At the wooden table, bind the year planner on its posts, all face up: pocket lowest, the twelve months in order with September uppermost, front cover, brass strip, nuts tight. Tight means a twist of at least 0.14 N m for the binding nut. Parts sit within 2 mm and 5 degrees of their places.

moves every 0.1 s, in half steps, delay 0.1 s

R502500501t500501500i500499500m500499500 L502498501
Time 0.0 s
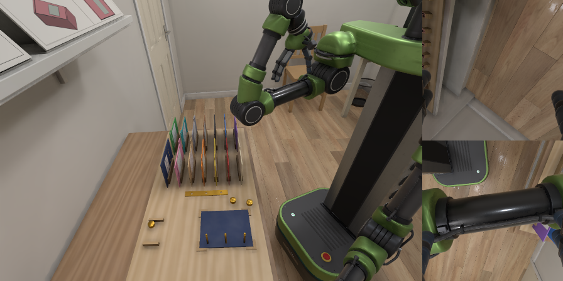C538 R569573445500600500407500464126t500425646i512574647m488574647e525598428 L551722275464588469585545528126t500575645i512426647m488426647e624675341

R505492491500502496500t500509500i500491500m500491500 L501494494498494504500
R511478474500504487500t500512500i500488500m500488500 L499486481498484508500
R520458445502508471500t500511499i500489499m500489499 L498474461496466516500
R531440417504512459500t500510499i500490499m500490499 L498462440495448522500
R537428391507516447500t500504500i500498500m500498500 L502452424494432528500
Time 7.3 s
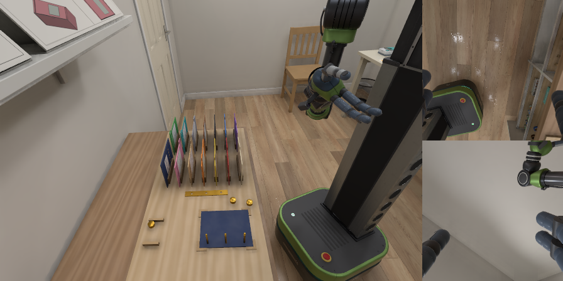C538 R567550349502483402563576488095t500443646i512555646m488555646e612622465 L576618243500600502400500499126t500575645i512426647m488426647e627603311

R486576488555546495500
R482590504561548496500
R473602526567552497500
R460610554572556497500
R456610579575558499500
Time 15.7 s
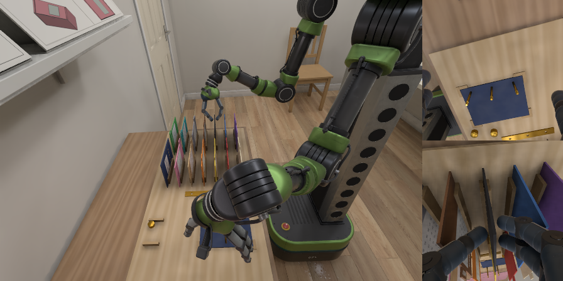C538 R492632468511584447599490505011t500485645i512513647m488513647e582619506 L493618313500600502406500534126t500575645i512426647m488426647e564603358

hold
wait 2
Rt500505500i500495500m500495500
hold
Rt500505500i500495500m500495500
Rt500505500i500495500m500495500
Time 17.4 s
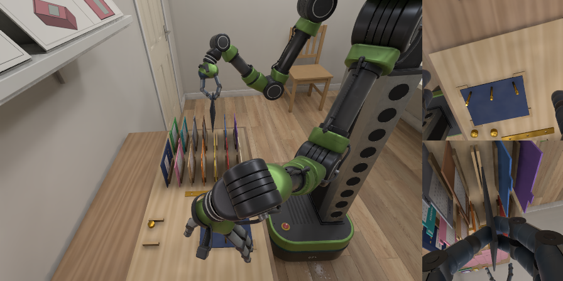C538 R492597468512579440599484498000t500493644i512507646m488507646e561611505 L493618313500600502406500534126t500575645i512426647m488426647e564603358

R530414396468534470500
R537454366464538465500
R542480348461542463500
R543494342461542463500
R543498342460544465500
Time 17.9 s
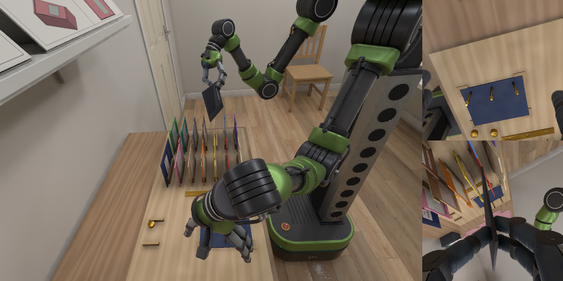C538 R498582443509560420589459480000t500493644i512507646m488507646e561611496 L493618312500600502406500534126t500575645i512426647m488426647e564603358

R543500342460542465500
R545502343460544465500
R546502341460542465500
R547502339460544465500
R545500338460542465500
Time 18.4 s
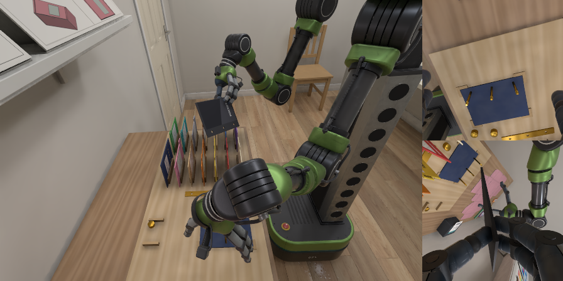C538 R507582408494534406567431471000t500493644i512507646m488507646e573614486 L493618313500600502406500534126t500575645i512426647m488426647e564603358

R544506340461544463500
R541514341461542463500
R538536346460542465500
R531564356461542466500
R521596375464538470500
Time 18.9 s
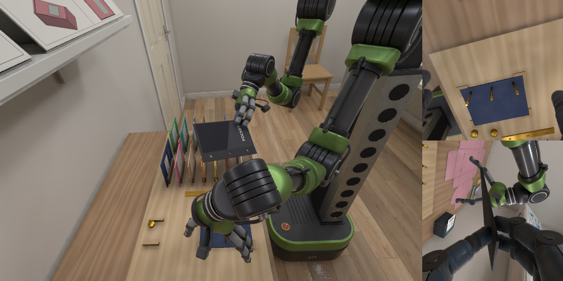C538 R514585374470512405537410477000t500493644i512507646m488507646e581614477 L493618312500600502406500534126t500575645i512426647m488426647e564603358

R509624401469532472500
R499646425474528477500
R491658443479524480500
R489656456483520484500
R489642469486514488500
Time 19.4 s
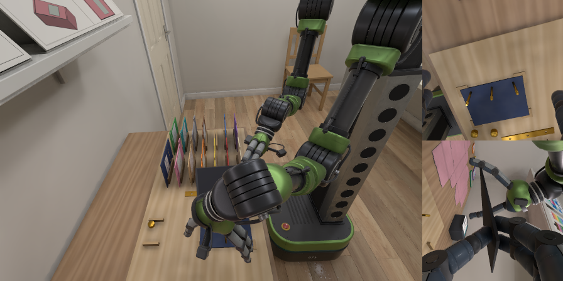C538 R515612355450500413515402491000t500493644i512507646m488507646e586614475 L493618313500600502406500534126t500575645i512426647m488426647e564603358

R494618481490510493500
R498590492
R498560499
hold
Rt500517491i500484492
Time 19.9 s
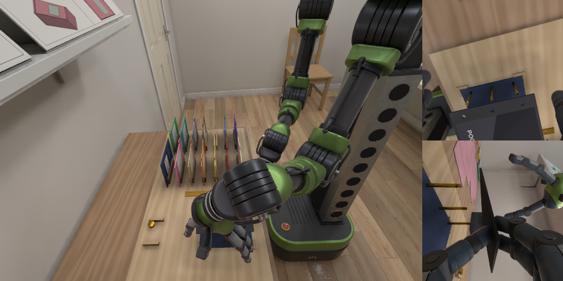C538 R513633351445498416511401495000t500493644i512507646m488507646e586614474 L493618312500600502406500534126t500575645i512426647m488426647e564603358

hold
hold
R504508500
R507516499501500503500
R507518499
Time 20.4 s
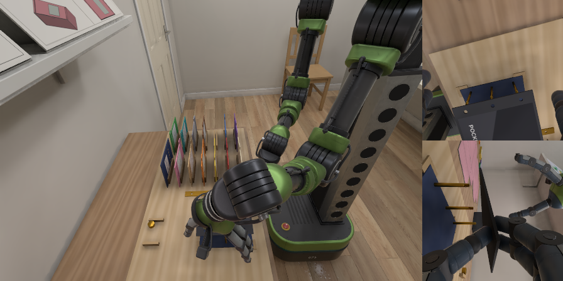C538 R513635351445498416511401495000t500493644i512507646m488507646e586613473 L493618312500600502406500534126t500575645i512426647m488426647e564603358

R506516501
R504514502
R504514502
R502512501502500501500
R502510501504500500500
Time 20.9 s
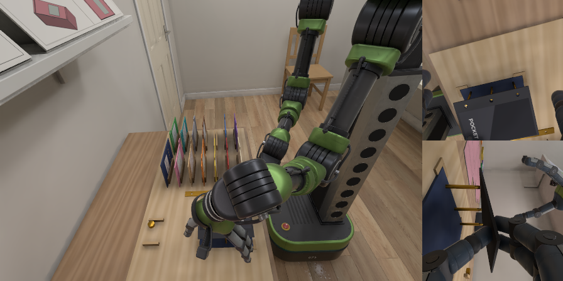C538 R514639351445498416512401494000t500493644i512507646m488507646e586613473 L493618313500600502406500534126t500575645i512426647m488426647e564603358

R502506501506500501500
R502502501507500499500
R502500501
Rm500483491
hold
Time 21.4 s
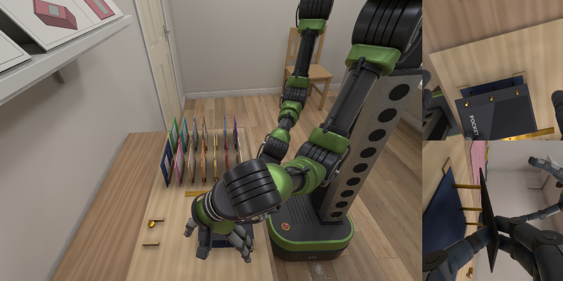C538 R514640350445502416511401491000t500493644i512507646m488507646e586613472 L493618312500600502406500534126t500575645i512426647m488426647e564603358

hold
R502500501504500497500t500513494i500487494m500487494
R502500501508500493500t500504498i500496498m500496498
R500504500515500488500t500499500i500501500m500501500
R498506499521500482500t500498500i500502500m500502500
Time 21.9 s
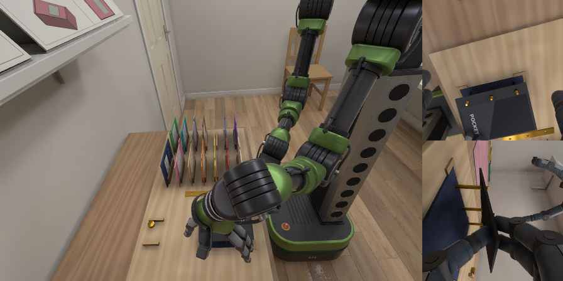C538 R514640350445505417509401488000t500492644i512508646m488507646e585613472 L493618313500600502406500534126t500575645i512426647m488426647e564603358

R497510496528500477500t500497500i500503500m500503500
R497510496534500470500t500497500i500503500m500503500
R497512496535500469500
R497512496535500469500
R501512503530500473500
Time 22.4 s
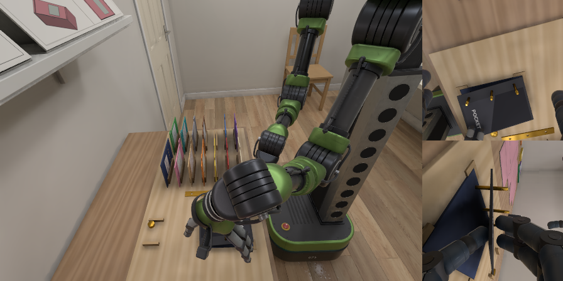C538 R513644349449533421491406467006t500488645i512512647m488511647e581609465 L493618312500600502406500534126t500575645i512426647m488426647e564603358

R504508509526500477500
R515506524517500484500
R523502537511500492500
R530502545506500497500
R533500549504500497500
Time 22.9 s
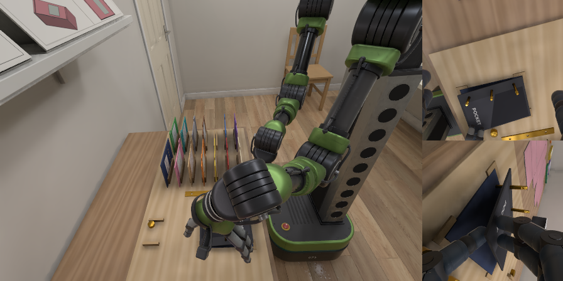C538 R515646353454551427479414453007t500488645i512512647m488512647e578605461 L493618312500600502406500534126t500575645i512426647m488426647e564603358

R528500545
R523500537503500499500i500501500m500501500
R516502525t500499500m500502500
Rt500498501
Ri500501500
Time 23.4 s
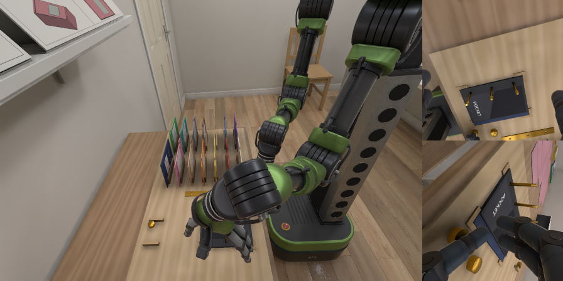C538 R520647361455553428478415452009t500487645i512513647m488513647e583611469 L493618313500600502406500534126t500575645i512426647m488426647e564603358

hold
Rt500499500
hold
R503486504502498501500
R505466507503492504500
R510436512506482510500
R515402519511472517500
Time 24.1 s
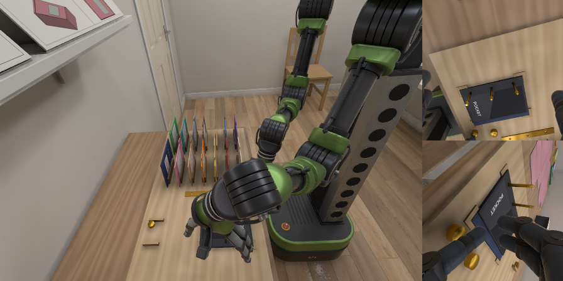C538 R521642362457553427482416449011t500485645i512514647m488513647e583611469 L493618312500600502406500534126t500575645i512426647m488426647e564603358

R511382526516464525500
R503376538521456529500
R485390549522452532500
R468414560523448533500
R450442569523446533500
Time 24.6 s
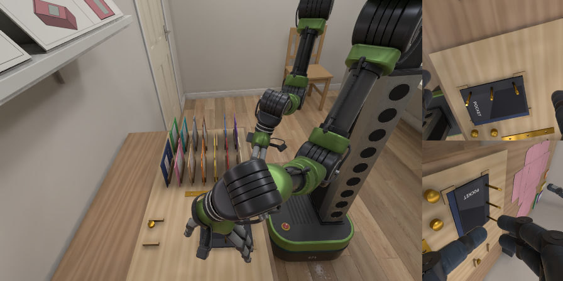C538 R521621368468555423512422439011t500485645i512514647m488513647e582610469 L493618312500600502406500534126t500575645i512426647m488426647e564603358

R438466574524446535500
R428482580524446535500
R423494581524448535500
R418500583524448535500
R418504583524448535500
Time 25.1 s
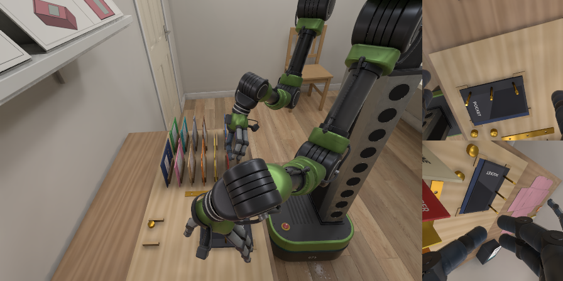C538 R507615384484563424554441440011t500485645i512514647m488513647e576611473 L493618313500600502406500534126t500575645i512426647m488426647e564603358

R418504583524446535500
R418504583522446535500
R418504583522448535500
R418504583524448535500
R418506583524448535500
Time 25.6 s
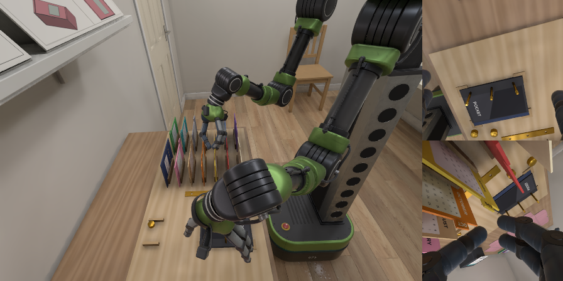C538 R489617401496573432586468460011t500485645i512514647m488513647e568610479 L493618313500600502406500534126t500575645i512426647m488426647e564603358

R418506581524448535500
R426510576522452532500
R436514566517460527500
R451522553514468521500
R463528539511476517500
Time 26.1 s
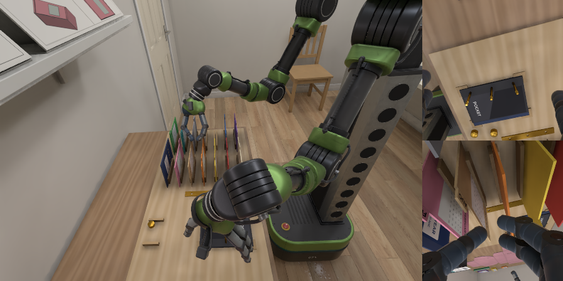C538 R473619417500582443599493490011t500485645i512514647m488513647e561608484 L493618313500600502406500534126t500575645i512426647m488426647e564603358

R476536528508484511500
R488544514503490506500
R496550507
R500548504
R503538504
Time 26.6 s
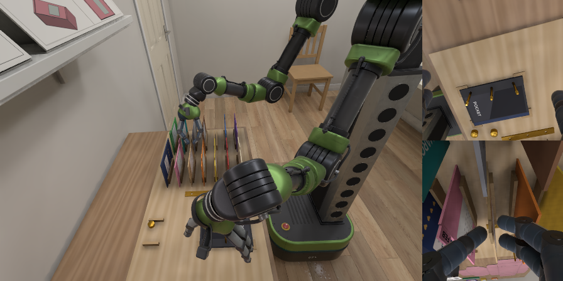C538 R469628421501585447600499500011t500485645i512514647m488513647e560608487 L493618312500600502406500534126t500575645i512426647m488426647e564603358

hold
R504508502
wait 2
R502498501
Rt500504500i500496500m500496500
Rt500505500i500495500m500495500
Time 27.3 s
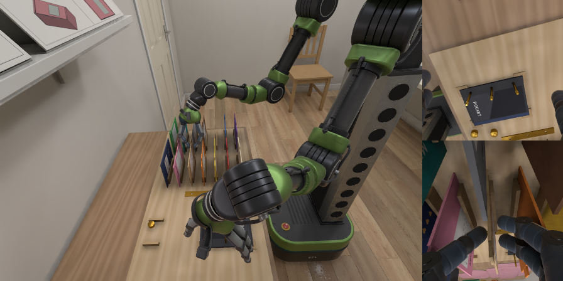C538 R469632421500585447600500500011t500485645i512514647m488513647e561609487 L493618312500600502406500534126t500575645i512426647m488426647e564603358

Rt500505500i500495500m500495500
Rt500505500i500495500m500495500
Rt500505500i500495500m500495500
R499498502500494491500t500504498i500497498m500497498
R499496502500488482500t500511493i500492495m500491495
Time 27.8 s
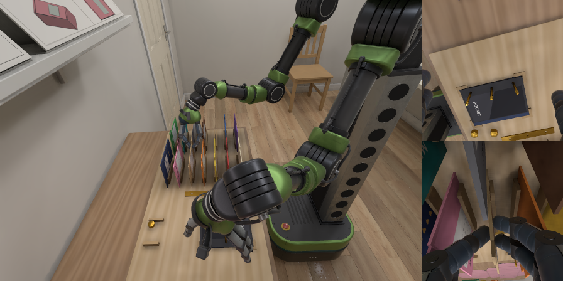C538 R469632421500585447600500500000t500491646i512508647m488508647e561609487 L493618313500600502406500534126t500575645i512426647m488426647e564603358

R499480502500488482500t500518489i500486492m500486492
R499458502499494488500t500519489i500485492m500485492
R501430503498500495500t500517491
R503404504496504495500i500486494m500485493
R503376504492508494500
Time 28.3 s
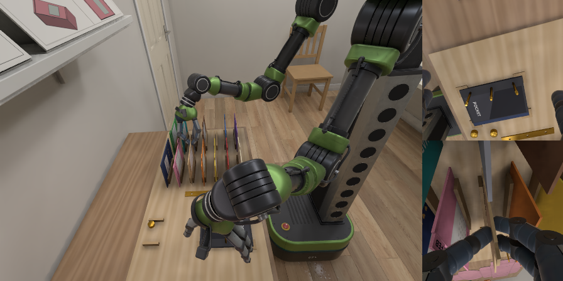C538 R468625421511584447599490505000t500493644i512507646m488507646e554604485 L493618312500600502406500534126t500575645i512426647m488426647e564603358

R503356504489510490500
R502342501486514488500
R506340497485516485500
R525360479477522479500
R545390458471530473500
